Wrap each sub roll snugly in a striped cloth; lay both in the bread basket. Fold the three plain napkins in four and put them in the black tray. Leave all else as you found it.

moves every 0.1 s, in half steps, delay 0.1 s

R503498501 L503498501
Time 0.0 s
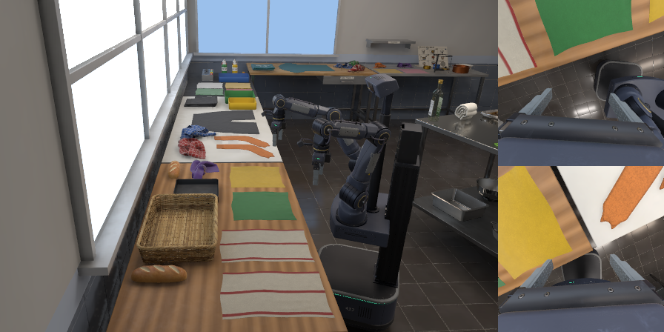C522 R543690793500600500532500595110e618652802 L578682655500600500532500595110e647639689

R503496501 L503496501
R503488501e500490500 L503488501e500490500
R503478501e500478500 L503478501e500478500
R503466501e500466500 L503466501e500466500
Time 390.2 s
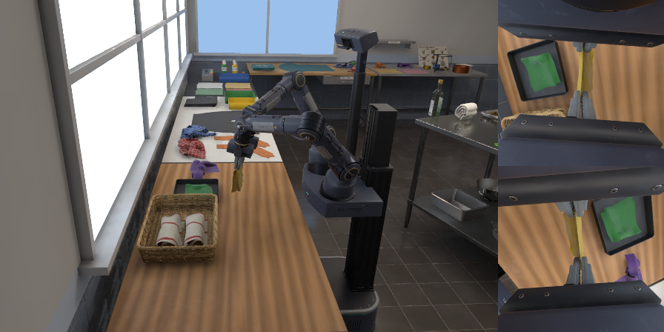C522 R491681700479598498403479515003e556596754 L488680678483596521596521483003e561610621

R456498513503476512500 L475498513502476511500
R453498511502482515500 L473498513502480515500
R452498509503490519500 L468498509502486518500e496500505
R449498509502494522500 L460498509501492521500
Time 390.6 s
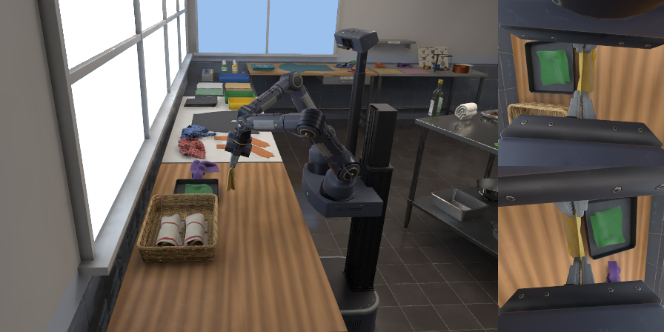C522 R481681703469595496405469500003e553597755 L482680681470594519595531499003e561608623

R445498507501496523500 L450500508502494522500
R440500507500496522500 L442500506501494523500
R439502505501494521500 L438502504501494523500
R438502504502494522500 L434502504502494525500
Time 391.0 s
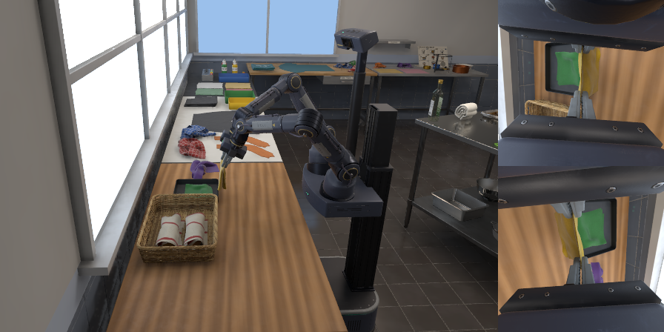C522 R469681704455589495411455496003e551599753 L471680682455587518589545504003e557610626

R440502503502496522500 L436504503501496523500
R442500502500496522500 L437502502501496523500
R442500502500496522500 L440502503501496523500
R443502500500496519500 L444502502500496519500
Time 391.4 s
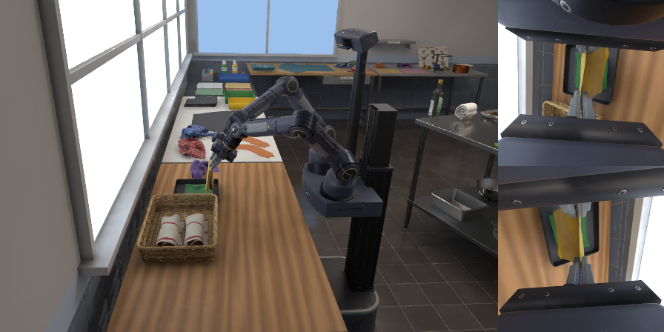C522 R455682704442581494419442493003e547602749 L457681682441579517580559507003e552612629

R443504500501498516500 L445506499500498514500e469526510
R446506501500500514500 L447506498500500514500e469528508
R446506501498500515500 L447506498500500514500e471526511
R445508499498500515500 L448506500500500514500e472526515
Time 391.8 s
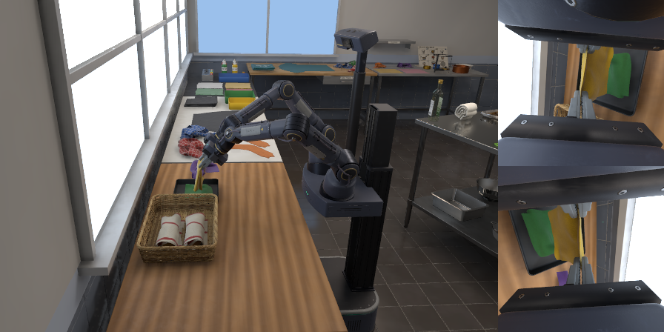C522 R443683704433574494426433492003e543607745 L445683682432572516573568508003e546617632

R446508501499500513500 L448508500497500514500e470528517
R452508500499500513500 L454508498499500513500
R461506499499500513500 L461506499500500512500
R471506499499500510500 L470504498499500510500
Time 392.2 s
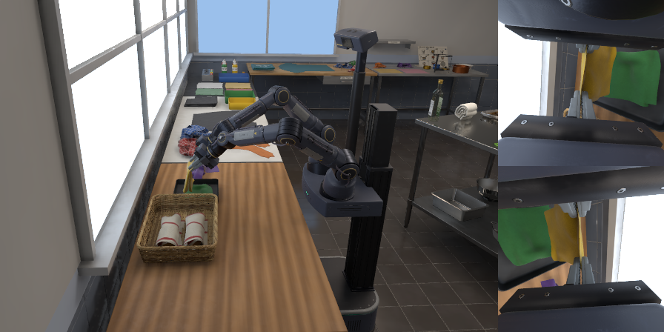C522 R432685704427567493433426493003e538613742 L434685682426565516567574507003e541622635

R480502498 L481502500
R491500501499500503500 L491498501499500503500
hold
hold
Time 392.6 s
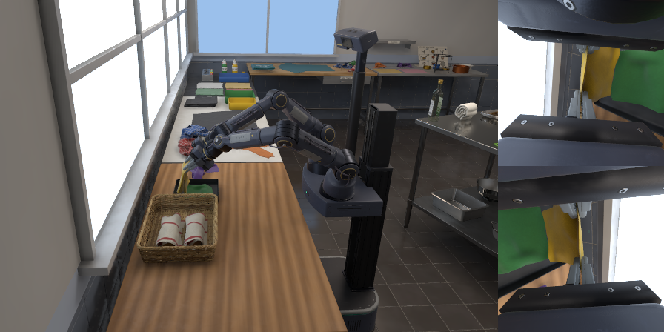C522 R428686704424565493436424493003e536615740 L430686681424563515564577507003e540624636

hold
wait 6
R496496500 L497496499
R488492500499500503500 L490492499499500503500
R481490500 L481488500
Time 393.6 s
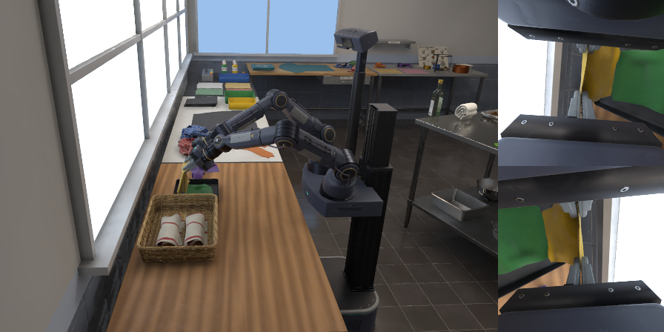C522 R427686703424565493436424493003e536616741 L429685681423562515564577507003e539624636

R476488499500500504500 L474486500500500504500
R468486499500500504500 L468488499500498504500
R465488496499500506500 L466490495499498506500
R463492498499500506500 L465490496499500506500
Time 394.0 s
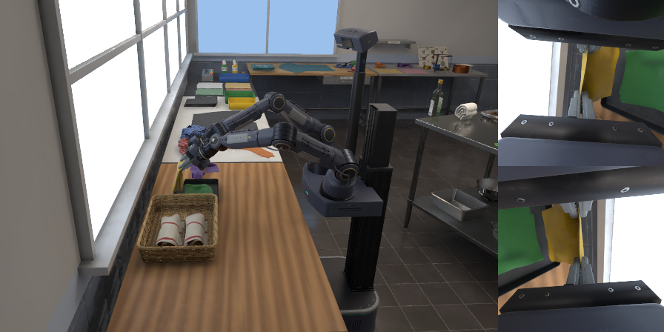C522 R421683703422563493438422493003e532621741 L423683681422560515562578507003e536628638

R464496499499500506500 L463494498499500506500
R464500499500500504500 L464500499500500504500
R466506498500500504500 L466506498500500504500
R468510499500500504500 L469510496499500506500
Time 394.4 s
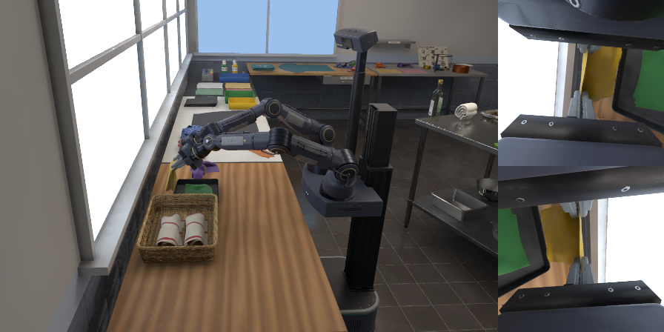C522 R412683702421560492440420493003e527630740 L414683680420558515559580507003e532636640

R474510500499500506500 L475510497499500506500
R481508500 L481508500
R488508500499500503500 L488508500
R496508500 L496508500
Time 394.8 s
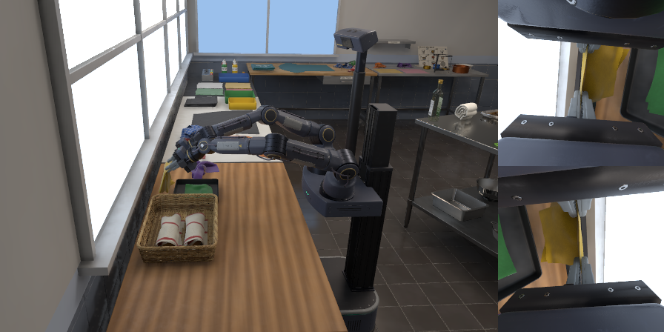C522 R407686702419558492442419494003e524636739 L409685679419556515557582506003e529641643

R503510501 L503510501501500502500
R508514502 L507512500
R510518501 L510516501
R513516501 L513518501
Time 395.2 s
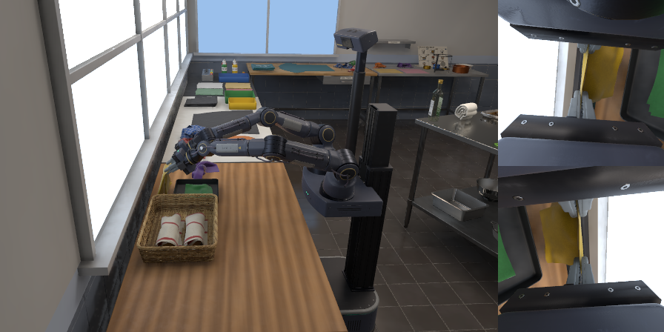C522 R407689702419558492443418494003e524637739 L409688679418555515557582506003e529641642

R515516502 L515516502
R523510502 L523512502499500498500
R528508503502500499500 L528508503e506488491
R533506503 L531506504
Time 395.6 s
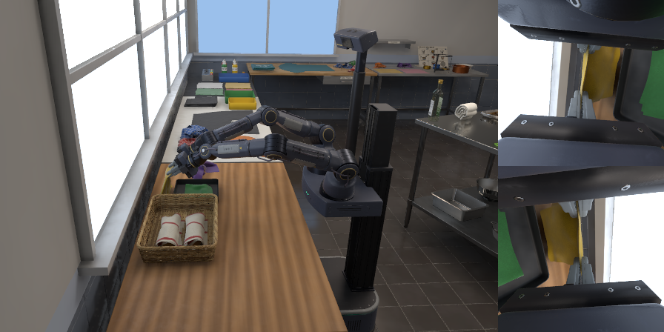C522 R410692702419558492443418493003e527633738 L412692680419556515557582506003e531638641

R533506503501500497500 L533508503
R534506505 L534506502501500497500
R534508505 L535506504
R532508501499502498500 L533508503
